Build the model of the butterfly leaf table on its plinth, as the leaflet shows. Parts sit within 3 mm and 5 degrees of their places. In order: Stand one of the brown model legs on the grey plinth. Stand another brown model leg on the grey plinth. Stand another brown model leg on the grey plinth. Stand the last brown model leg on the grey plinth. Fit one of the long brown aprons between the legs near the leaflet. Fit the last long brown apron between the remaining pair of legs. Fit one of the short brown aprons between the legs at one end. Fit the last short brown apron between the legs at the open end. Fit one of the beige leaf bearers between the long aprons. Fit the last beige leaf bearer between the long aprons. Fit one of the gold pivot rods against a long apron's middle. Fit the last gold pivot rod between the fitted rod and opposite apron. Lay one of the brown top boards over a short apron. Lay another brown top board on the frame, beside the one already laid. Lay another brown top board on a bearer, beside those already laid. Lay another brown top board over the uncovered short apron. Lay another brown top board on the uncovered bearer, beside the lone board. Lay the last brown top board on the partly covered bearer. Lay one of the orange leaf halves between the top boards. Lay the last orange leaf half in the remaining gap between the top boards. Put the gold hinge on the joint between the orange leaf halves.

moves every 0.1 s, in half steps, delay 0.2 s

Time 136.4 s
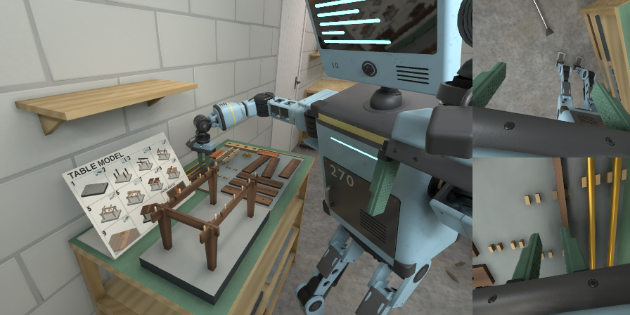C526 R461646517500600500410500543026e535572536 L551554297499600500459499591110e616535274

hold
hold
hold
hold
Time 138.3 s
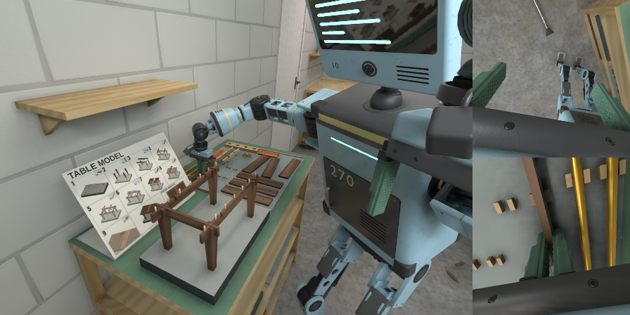C526 R459656520499600500411499546007e530575534 L551554297499600500459499591110e616535274

R508444488500494500500
R519438476500486500500
R532440460500476500500
R543446446498468499500
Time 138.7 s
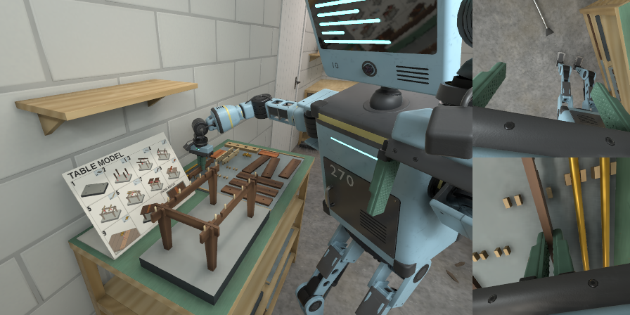C526 R460646518499600500410499543007e534573536 L551554297499600500459499591110e616535274

R547450439498464499500
R548450437498462499500
R548450437501462498500
R550448438501464498500
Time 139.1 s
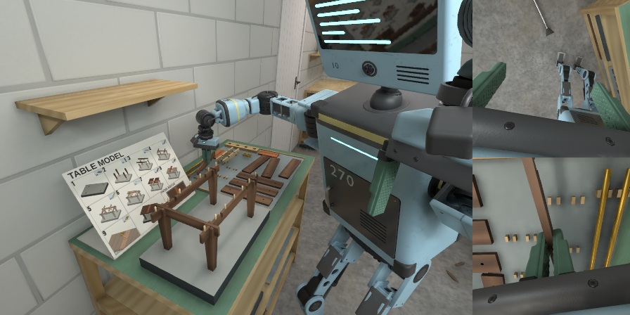C526 R469635507499600500402499520007e540570539 L551554297499600500459499591110e616535274

R551448436498464499500
R551448436498462499500
R548450437499462497500
R546452436499462497500
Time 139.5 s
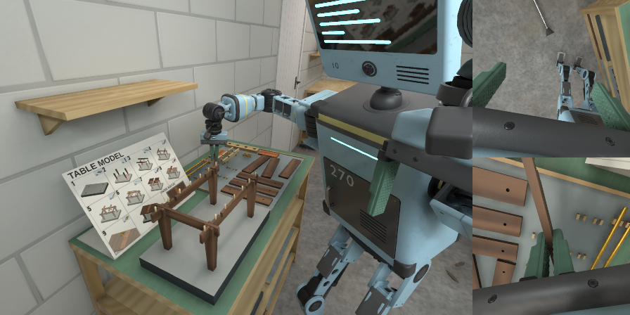C526 R478625495499600500400499496007e542568540 L551554297499600500459499591110e616535274

R543456439501464498500
R538460443500464500500
R531466448498462499500
R526470450499462497500
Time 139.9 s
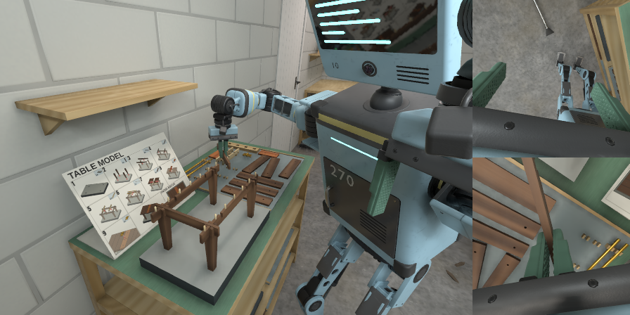C526 R490613480499600500406499465007e538568538 L551554297499600500459499591110e616535274

R524472445501464498500
R522472435500466500500
R522472422500464500500e437498456
R519474411500464500500e427494445
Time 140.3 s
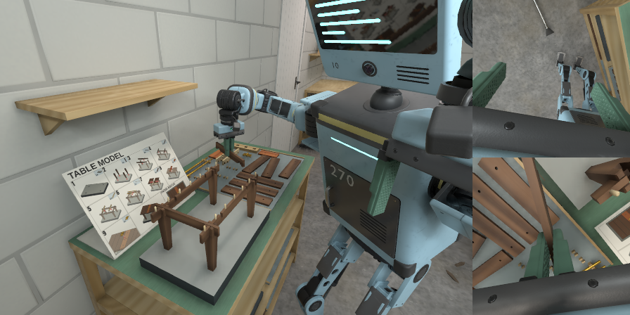C526 R495606468499600500420499441007e529569533 L551554297499600500459500591110e616535274

R508478410500464500500
R501490415499464497500
R496498428498466499500
R494510445500472500500
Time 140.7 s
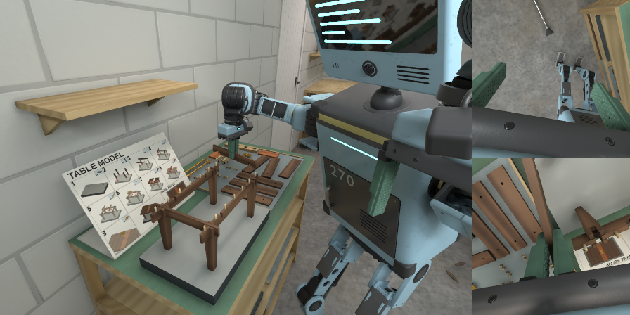C526 R498601450500600500439500421007e514569519 L551554297500600500459500591110e616535274

R497526467500484500500
R499536484
R498526495
hold
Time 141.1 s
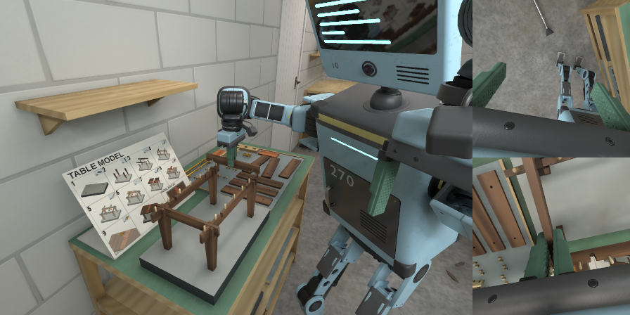C526 R498604440500600500453500412007e508570513 L551554297499600500459499591110e616535274

R500500500
hold
hold
R499504502499498502500
R499506502
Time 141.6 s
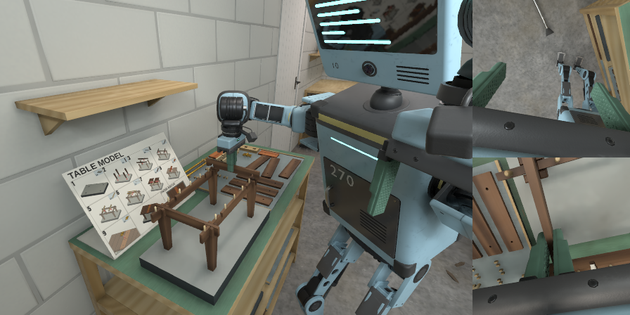C526 R498607439500600500453500412007e508572513 L551554297499600500459499591110e616535274

R500508500
R501510498500498500500
R500512500
R500512500
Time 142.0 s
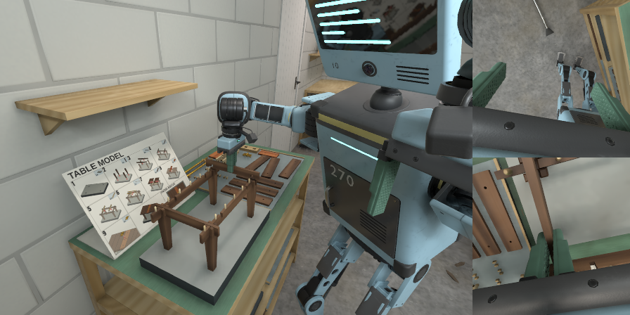C526 R497609439499600499454499411007e509572513 L551554297499600500459499591110e616535274

R500510500
R502510501
R502512501
R500512500
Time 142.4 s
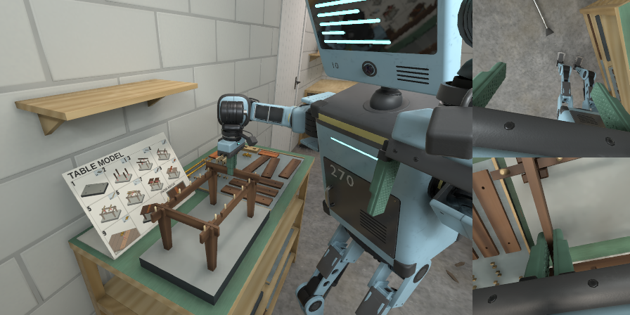C526 R497611439499600499454499411007e509573513 L551554297499600500459499591110e616535274

R498512499
R500510500
R500510500
R500512500
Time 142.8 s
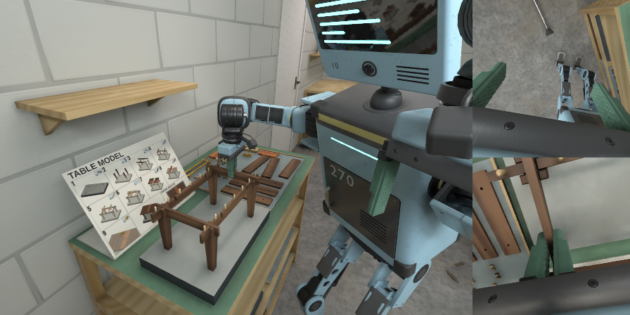C526 R497614439499600500454499411007e509574514 L551554297499600500459499591110e616535274

R500512500
R500508500
hold
hold
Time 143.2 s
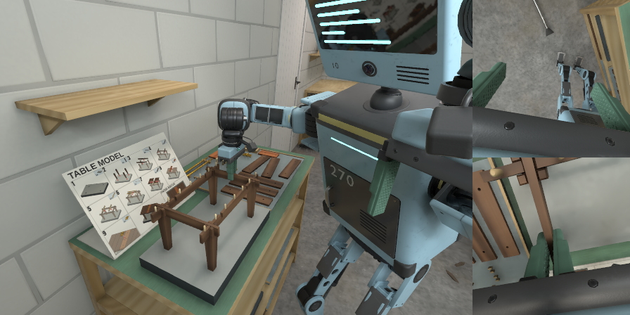C526 R498616439499600500454499411007e509575514 L551554297499600500459499591110e616535274

R500502500500500500519
hold
hold
hold
